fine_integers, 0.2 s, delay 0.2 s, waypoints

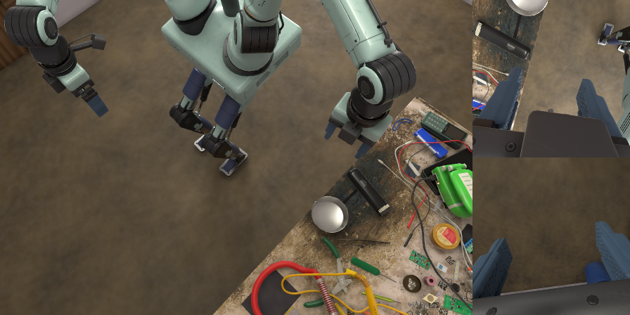R 362 33 231, 0 0 -100, 0 100 0, 94. L 43 542 248, 0 0 -100, 13 -99 0, 64. Camera 405 608 899, -25 -29 -92, -71 71 -4
36188,3316,23084,-4,31409,11,9400,4327,54215,24769,31336,1984,4,6400

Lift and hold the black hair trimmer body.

36197,3345,23079,-11,31409,2,9400,2077,60711,17848,29842,9673,6,6400
